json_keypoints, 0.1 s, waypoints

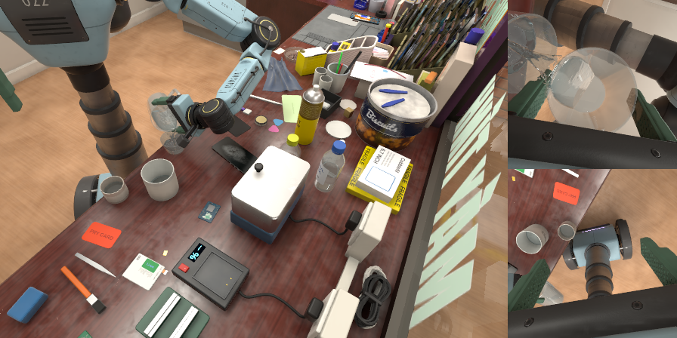R 395 -54 364, 0 0 -100, 0 -100 0, 110. L 162 212 108, -62 -66 -42, -22 -36 91, 90. Camera 851 289 677, -60 18 -78, 23 97 5
{"right": {"points": [394.8, -54.3, 483.8, 394.8, 10.7, 363.9, 394.7, -119.3, 363.8]}, "left": {"points": [236.4, 291.6, 157.6, 149.7, 192.1, 157.3, 174.1, 231.6, 58.0]}}

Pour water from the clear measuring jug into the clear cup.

{"right": {"points": [394.4, -54.5, 484.1, 394.4, 10.6, 364.1, 394.3, -119.4, 364.0]}, "left": {"points": [224.4, 288.8, 169.0, 140.1, 191.4, 151.8, 173.0, 229.4, 65.5]}}
